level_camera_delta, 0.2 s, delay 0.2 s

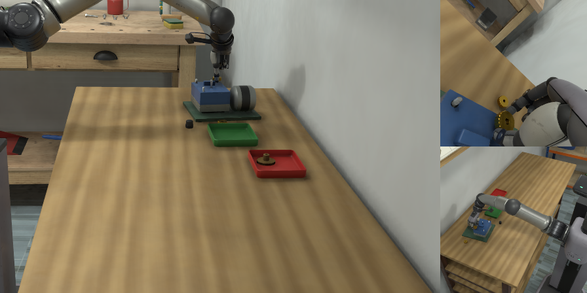R 11 457 1842, 0 100 0, 9 0 100, 11, tips 12 23 104, 13 55 105, 6 37 58, -8 34 52. Base. Camera 549, 1 34 94, 100 -4 0

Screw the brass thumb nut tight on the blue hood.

R499500499499614500489t503513497i501488497m500500497r500500497
